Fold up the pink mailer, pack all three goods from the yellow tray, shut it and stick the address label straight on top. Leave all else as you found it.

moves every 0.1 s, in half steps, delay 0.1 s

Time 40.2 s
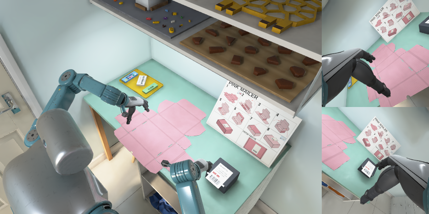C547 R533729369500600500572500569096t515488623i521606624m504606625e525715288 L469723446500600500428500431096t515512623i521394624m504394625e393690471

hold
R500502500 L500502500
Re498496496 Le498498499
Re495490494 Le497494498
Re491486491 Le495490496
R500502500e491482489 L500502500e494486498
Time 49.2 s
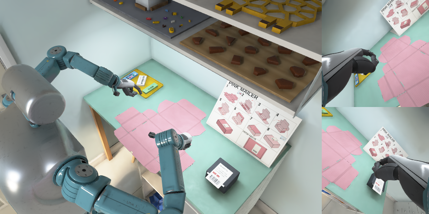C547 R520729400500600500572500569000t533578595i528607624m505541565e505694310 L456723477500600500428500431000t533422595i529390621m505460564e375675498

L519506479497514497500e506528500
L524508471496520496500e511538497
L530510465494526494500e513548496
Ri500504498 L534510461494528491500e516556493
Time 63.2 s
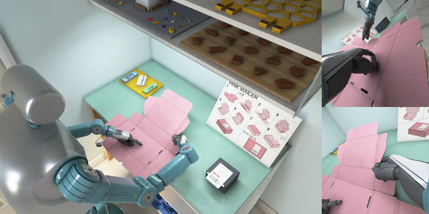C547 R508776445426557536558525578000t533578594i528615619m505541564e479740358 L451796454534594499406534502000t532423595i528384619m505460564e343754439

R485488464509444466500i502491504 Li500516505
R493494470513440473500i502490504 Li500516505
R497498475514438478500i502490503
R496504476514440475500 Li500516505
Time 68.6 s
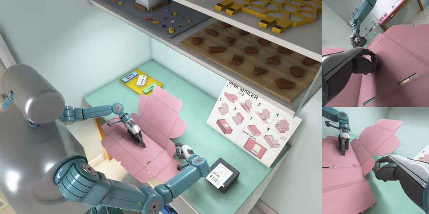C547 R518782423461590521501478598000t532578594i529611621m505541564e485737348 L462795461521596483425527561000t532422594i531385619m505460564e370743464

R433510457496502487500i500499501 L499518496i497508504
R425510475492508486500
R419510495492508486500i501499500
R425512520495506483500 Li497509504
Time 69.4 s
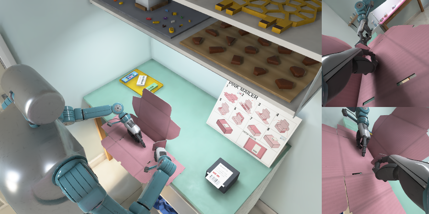C547 R491786424484597518503483598000t532578594i529609622m505541564e465749330 L462795461522596482426528561000t532422594i529385620m505460564e370743464

R500510548499502490500i501501500 Li497512505
R503506531500500494500 Li497513505
R501502507i500502500 Li497514505
R503502475501498504500e495502480 Li497513504
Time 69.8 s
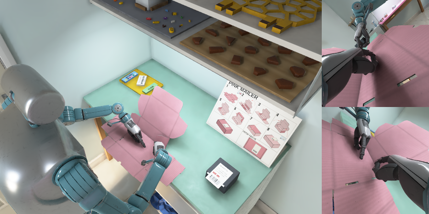C547 R490788432490598518503483598000t532578594i530609622m505541564e464750338 L462795460522596482426529561000t532422594i529387620m505460564e370743464

R505504451501498510500i500501499 Li497514504
R512506444498498513500i500502499 Li497514504
R522506448498498513500i500501499 Li497515505
R530504459501498513500i499500500
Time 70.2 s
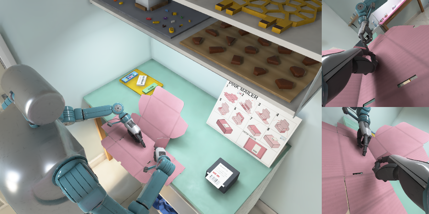C547 R492788423483597518503483598000t532578594i529611621m505541564e464750331 L462795460522596482426529561000t532422594i529388620m505460564e370743464

R533502471500498511500 Li497515505
R536502476498498510500 Li497516505
R534502481500498508500i500499500
R521502487500500506500
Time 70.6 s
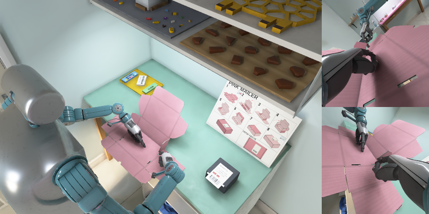C547 R498788416475595518503483598000t532578594i528610621m505541564e468748328 L462794460522596482426529561000t532422594i529388621m505460564e370743464

R507502496500500503500 Li497517505
hold
hold
R486494472510500487500 Li497517505
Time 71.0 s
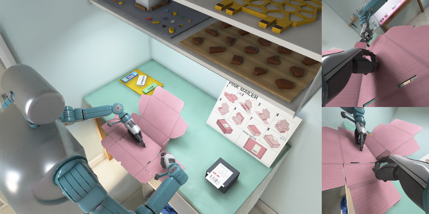C547 R500788415473595518503482598000t532578594i529610621m505541564e470747328 L462794460522596482426529561000t532422594i529389621m505460564e370743464

R467486443520500475500 Li497518505
R441482429524498473500
R423484433526498478500e399496403
R413492440524498482500e388488414 Li497518505
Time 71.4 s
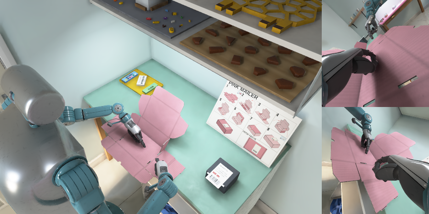C547 R491785404488594531499469595000t532578594i529610621m505541564e459747313 L462794460522596481426529561000t532422594i529389621m505460564e370743464

R407500445523500486500
R404514454520500492500
R403526464517500497500
R404536474514500500500
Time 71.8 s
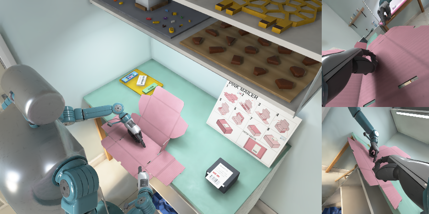C547 R471786393497589546495454589000t532578594i529610621m505541564e436743297 L462794460522596481426529561000t532422594i529390621m505460564e370743464

R408544481511500500500 Li497518505
R429562499507498499500
R453576521503498500500
R485566539
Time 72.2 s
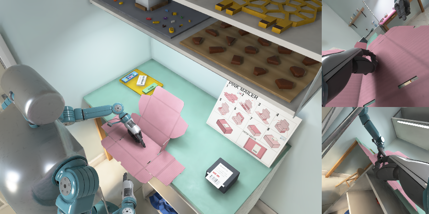C547 R454797391497585552495448585000t532578594i529610621m505541564e420740295 L462794460522596482426529561000t532422594i529390621m505460564e370743464

R511538548e531530534
R522500543500500500500e541518513
R524466533
R521440524496500501500
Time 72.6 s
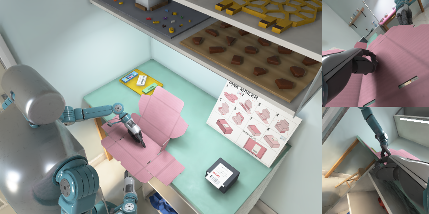C547 R455802400496585552494447585000t532578594i530608622m505541564e423745302 L462794460522596482426529561000t532422594i529390621m505460564e370743464

R521426521490500501500
R527422527484502498500i498505499e520506506
R534428534479502498500i498506498e517520534
R545442543475502500500i498507498e531532560 Li499518504
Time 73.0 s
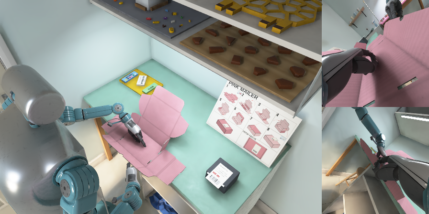C547 R460788404497589545493455589000t532578594i529606623m505541564e429745301 L463794460522596482426529560000t532422594i527390622m505460564e370743464

R555456550472502500500i499506498e549536578 Li500518504
R559478554473502498500i499506498e559534588
R557496556475504500500
R546512544479504498500i497506497
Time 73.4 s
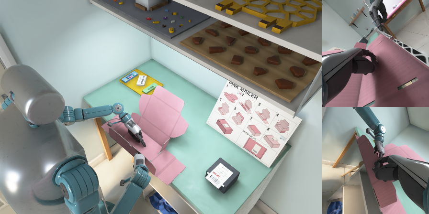C547 R470782414498596526493474596000t532578594i530608622m505541564e438752316 L463794460522596482425529560000t532422594i527391621m505460564e370743464

R535518533484504498500i497506497 Li500517505
R520514517492502500500i497505497
R508506506i496505498
R494498491503504500500 Li501517504
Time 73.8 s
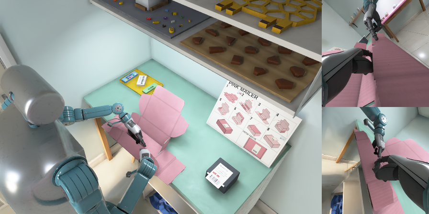C547 R475783418498598519492481598000t532578594i531610621m505541564e446754326 L463794460523596482425529560000t532422594i527391622m505460564e370743464

R480488477511504500500i495504499
R473484467514504500500i496503499 Li501516504
R471488464514504500500 Li501516504
R473498470513502502500i498500500
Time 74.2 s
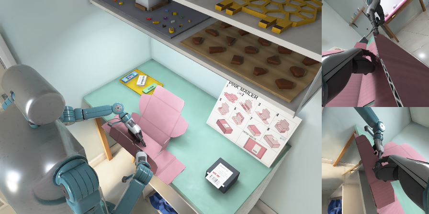C547 R470781414498596527493473596000t532578594i527614620m505541564e441753319 L463794461523596482425529560000t532422594i528391622m505460564e370743464

R476506476510500502500i499499500e466488463
R479510479510500502500i500499501
R479512479510502502500i500499501
R480514480510502502500i501498501
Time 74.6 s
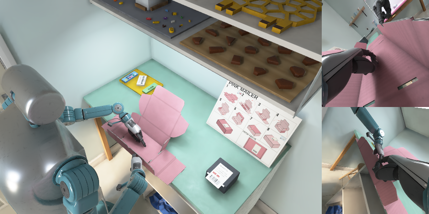C547 R465782409498594535494465593000t532578594i526613620m505541564e434750310 L463794461523596482425529560000t532422594i529391621m505460564e370743464

R483516483510500502500i502497501 Li501515504
R490512490i502497501
hold
hold
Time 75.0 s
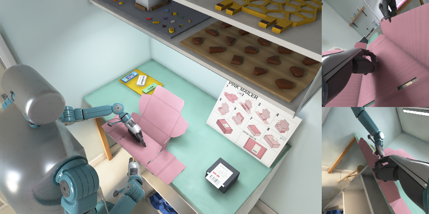C547 R462784406497591540495460591000t532578594i528610621m505541564e431747304 L463794461523596482425529560000t532422594i529391621m505460564e370743464

hold
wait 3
R500500503
hold
Li501515504
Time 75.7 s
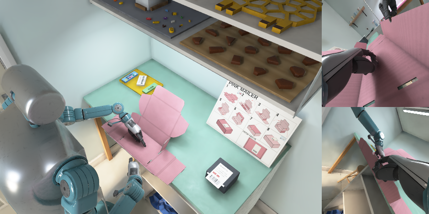C547 R462784406497592540495460591000t532578594i528610621m505541564e431747304 L463794461523596482425529560000t532422594i529390621m505460564e370743464

hold
R506498497
R529494478494498500500
R554490458490496498500e544488479
R574488444486494497500e560484472 Li501515504
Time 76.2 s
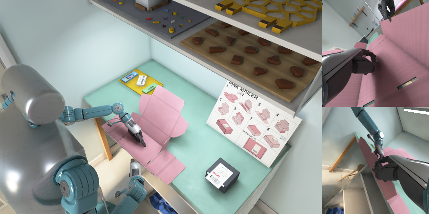C547 R466783403497593538494462592000t532578594i528610621m505541564e433747303 L463794461522596482425529559000t532422594i529390621m505460564e370743464

R584490443483494497500e571480475
R587494463484496498500
R582496492486496500500
R569502530484492498500
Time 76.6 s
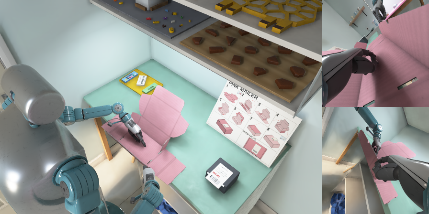C547 R483781393497596527489472596000t532578594i529609622m505541564e447743298 L463794461522596482425529560000t532422594i529390621m505460564e370743464

R552506558483486497500
R529508575483482497500
R503508581482478496500i499502499
R477508576483472494500
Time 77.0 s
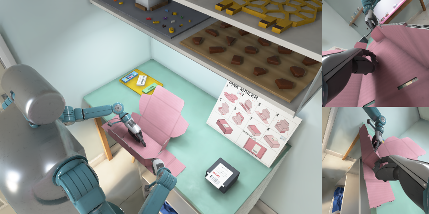C547 R492783405497599515478485596000t532578594i529608622m505541564e465745312 L463794461522596482425529560000t532422594i529390621m505460564e370743464

R458508563483468494500
R450508541483470494500e512506558
R453508518487474496500i501502499
R470504507494484497500 Li501515505
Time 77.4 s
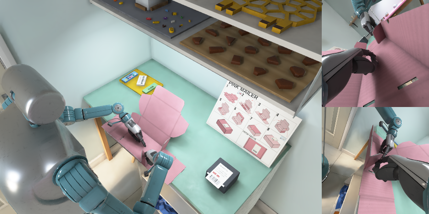C547 R483784415499600502457498590000t532578594i528610621m505541564e472746328 L463794461522596482425529560000t532422594i529390621m505460564e370743464

R493502501499496499500
R524506493506514503500i501501500
R548510483511526506500i501500500 Li500515504
R551510472514528506500
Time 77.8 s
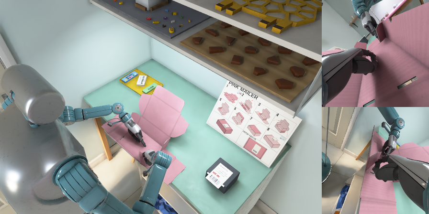C547 R484785415499600503459497591000t532578594i529612621m505541564e471746329 L463794461523596482425529559000t532422594i529389621m505460564e370743464

R540510464514526506500i501499501
R529508461511520503500i500499501
R520506463510514502500
R512504477506508500500
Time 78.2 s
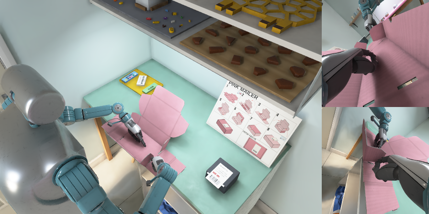C547 R492787408497599513475487596000t532578594i529610621m505541564e468746319 L463794461523596482425529560000t532422594i529390621m505460564e370743464

hold
hold
hold
hold
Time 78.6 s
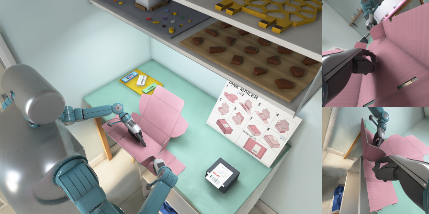C547 R493787406497599515477485596000t532578594i529610622m505541564e466745316 L463794461522596482425529560000t532422594i529390621m505460564e370743464

hold
R511476497497500500500 L492492500
R521450496494498500500 L486464508508498509500
R523430506492494500500 L462458529506488506500
R517424520489490500500e552482539 L433466549503478503500i500496499
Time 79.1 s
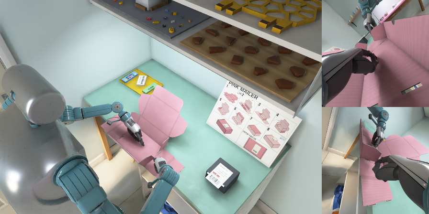C547 R495782405497599513477487596000t532578594i529610622m505541564e469744316 L461791462520597484424526560000t532422594i529402625m505460564e368742466

R507424538486486497500e555484561 L417474559501474501500i499491498
R492432555484482496500 L416476560499474501500i499490497
R480450568484480496500 L419480560494474503500i500491497
R471470576486480494500 L420484564490472504500
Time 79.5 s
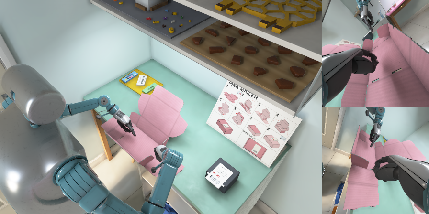C547 R497766412499600503467497594000t532578594i529610622m505541564e481740328 L445784473521597488414524546000t532422594i528396623m505460564e349742469

R462490579485482493500 L422488569483472505500
R458508577485484493500 L424492574479472507500
R467536560483486491500 L429496579474472508500
R480564539482490490500 L441496580474472508500
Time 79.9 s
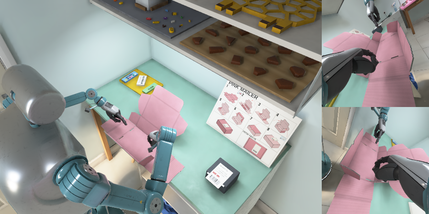C547 R489763428504600491454510588000t532578594i529610622m505541564e485737348 L429781488521596482406525524000t532422594i529390621m505460564e334738471

R490578521482494490500 L485498582474474508500
R497578511486494491500 L535500581474478505500
R501566504490496493500 L569502559477482503500
R500550503 L578504528483488503500
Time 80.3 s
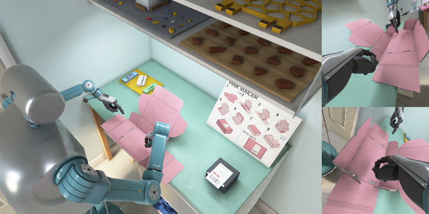C547 R487778434512597478450525583000t532578594i529610622m505541564e482737357 L425780505521592467403523501000t532422594i529390621m505460564e339735476

R499538499499500499500 L564504491491494503500
R499534499 L544504465
R500526497 L523504472
Ri499502499
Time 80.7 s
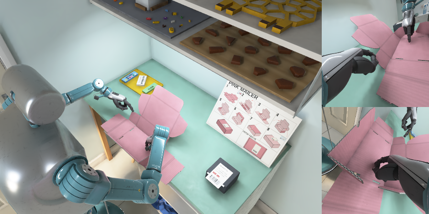C547 R487785434513597478450526583000t532578594i530608622m505541564e481738358 L438781504522589460402521494000t532422594i529390621m505460564e352735478

hold
L501502501
Ri499504499
Ri498504499 L497502497
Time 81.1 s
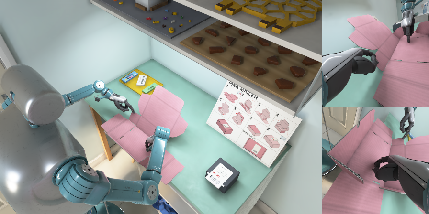C547 R487785435511597480449523583000t532578594i529608622m505541564e480738357 L439781503522589461402521494000t532422594i529390621m505460564e352736477

L479506479503504497500
Ri498505498 L462508459509506494500
L458510443511502500500
L465510433513494507500
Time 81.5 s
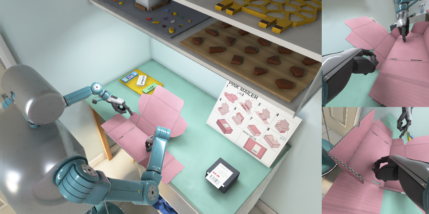C547 R487785434511597480449523583000t532578594i529608622m505541564e480738357 L435782498523590463403523496000t532422594i529390621m505460564e345738474

Ri499506498 L485510425514492509500
L506508424515492507500
L530510431517494506500
L547512442517496503500
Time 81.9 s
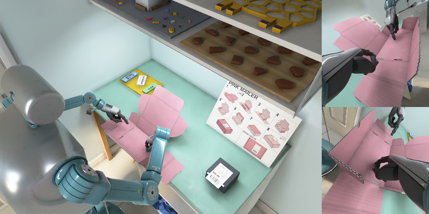C547 R487785434511597480449523583000t532578594i529608622m505541564e480738357 L430784483519595475402518494000t532422594i529390621m505460564e333740468

Ri498506498 L557512461516496502500
L558510479514498500500
L555510493511498500500
Ri498506497 L547510502508498500500
